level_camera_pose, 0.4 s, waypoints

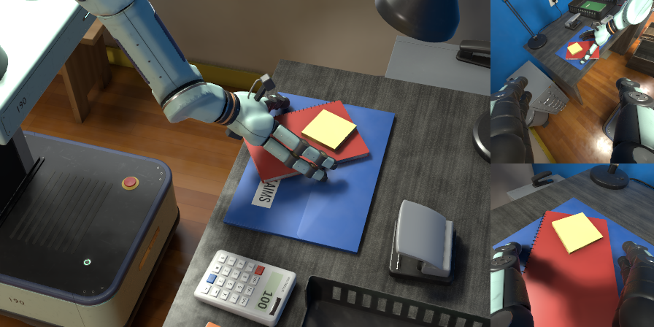R 64 1046 997, 74 63 23, 34 -6 -94, 152, tips 0 -102 171, 15 99 173, -15 99 173. L -76 790 1340, 43 66 -62, -88 14 -45, 152, tips 0 92 177, 15 -91 178, -15 -91 178. Camera 1073, -3 75 66, 100 4 0
R516762499574563523534494406152t500500500i500500500m500500500 L481698585543566438412514455152t500500500i500500500m500500500

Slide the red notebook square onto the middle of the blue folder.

R515761499574563523534493406152t500507504i500495503m500495503
